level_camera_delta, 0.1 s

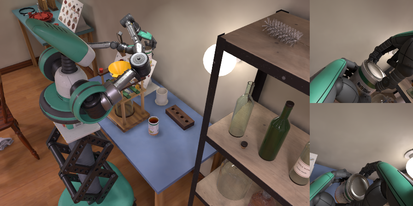R -49 816 1433, 2 100 -3, 95 -1 31, 63, tips 15 9 125, 24 88 125, 6 87 125, -10 40 63, -21 39 57. L -49 871 1430, 60 21 -78, -79 0 -61, 58, tips 14 -14 124, 20 -88 128, 4 -87 125, -13 -87 121, -28 -88 110. Base. Camera 2045, 0 66 75, 100 -1 0

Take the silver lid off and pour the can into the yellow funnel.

R500499500500500500485t501524497i499486499m500487498r500500498l500500498 L500499500500500500485t502474495i500503501m501517497r500504500l500500500 B500500500
